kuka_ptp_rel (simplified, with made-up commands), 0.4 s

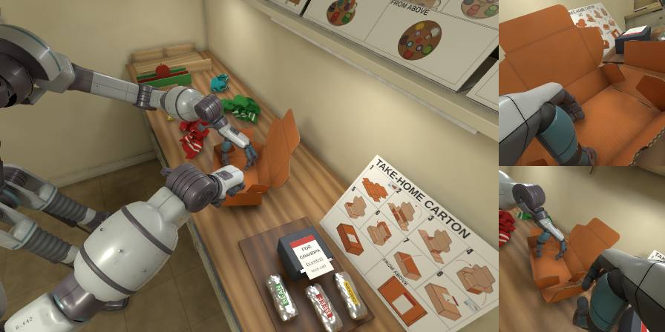R joints 78 53 -47 107 79 -62 -1, 725 -178 1016, 2 17 -99, 70 70 13, 6, tips 24 39 133, 26 77 135, 8 54 93. L joints 65 37 -43 105 43 -68 35, 761 95 885, -1 -21 -98, -96 26 -4, 64, tips 23 -15 153, 30 -97 154, 6 -101 154. Torso joints 462. Base. Camera 748 -696 1659, 6 71 -70, 100 -6 2

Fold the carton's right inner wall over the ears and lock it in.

R: PTP_REL {A1 -0.25, A2 0.00, A3 -0.03, A4 -0.20, A5 -0.06, A6 0.23, A7 -0.30}
L: PTP_REL {A1 -0.03, A2 0.06, A3 0.03, A4 0.03, A5 0.05, A6 0.04, A7 -0.02}
L: GRIP(67.5)
L: SET_thumb({thumb_x -1.0, thumb_y 4.8, thumb_z 0.3})
L: SET_index({index_x 0.0, index_y -3.2, index_z 0.9})
L: SET_middle({middle_x 0.0, middle_y -1.2, middle_z -0.3})
